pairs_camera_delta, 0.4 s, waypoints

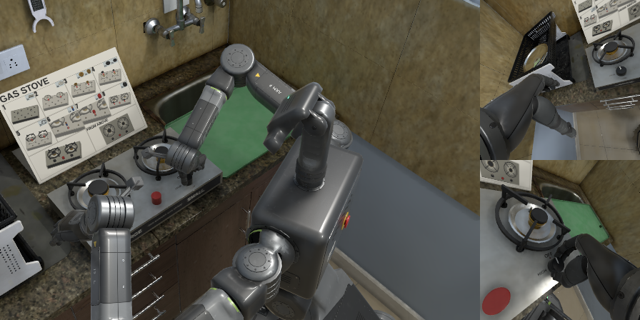R -163 51 1487, -7 69 72, 16 -71 69, 27, tips 14 25 124, 24 66 125, 6 67 125, -10 43 56, -22 42 51. L -337 186 1078, -6 69 73, 89 36 -27, 96, tips 15 12 123, 21 -106 124, 4 -106 125, -13 -107 122, -28 -104 102. Base. Camera 2039, 6 -69 -72

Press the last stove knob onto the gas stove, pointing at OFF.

R: position x=+0 y=+0 z=+0 rotation rx=+0.0 ry=-0.1 rz=+0.1 grip=+4 thumb thumb_x=+0 thumb_y=-2 thumb_z=+0 index index_x=+0 index_y=+3 index_z=+0 middle middle_x=+0 middle_y=+1 middle_z=+0 ring ring_x=+0 ring_y=+0 ring_z=+0 little little_x=+0 little_y=+0 little_z=+0 | L: position x=+0 y=+0 z=+0 | base forward=+0 left=+0 turn_left=+0.0
